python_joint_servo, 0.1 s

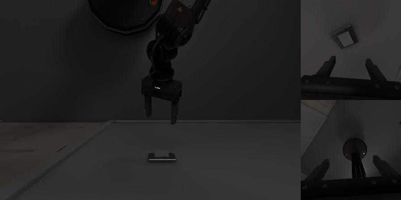R joints 165 0 -122 96 -43 71 -165, 373 57 1384, 0 0 -100, 0 -100 0, 110. L joints 32 128 -67 117 -7 -31 101, 400 679 1209, 63 63 -45, 46 -77 -44, 75. Torso joints 877. Camera 380 609 2027, 1 1 -100, -71 71 0
right.servo_j([2.881, -0.001, -2.127, 1.669, -0.757, 1.247, -2.873])
right.gripper.move(0.110)
left.servo_j([0.554, 2.227, -1.163, 2.048, -0.123, -0.541, 1.771])
left.gripper.move(0.075)
torso.move(0.877)

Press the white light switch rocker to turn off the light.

right.servo_j([2.882, 0.003, -2.126, 1.674, -0.757, 1.246, -2.872])
left.servo_j([0.557, 2.237, -1.169, 2.061, -0.120, -0.545, 1.771])
left.gripper.move(0.108)
